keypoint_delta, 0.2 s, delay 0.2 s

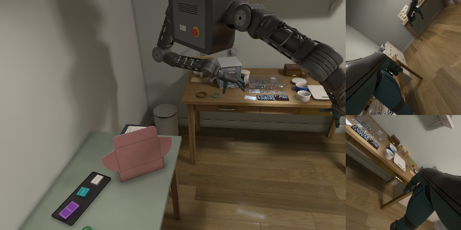R 774 749 994, 30 95 9, 37 -20 91, 48, tips 15 4 125, 15 90 125, 6 44 74, -10 40 66. L 314 706 1280, 27 94 19, -95 24 21, 96, tips 15 12 123, 21 -106 124, 4 -106 125, -13 -107 122. Base. Camera 925, -4 55 83, 100 7 0

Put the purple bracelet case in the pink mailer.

R500500500501500504498502496t500500500i500500500m500500500r500500500 L500500500 B500500356
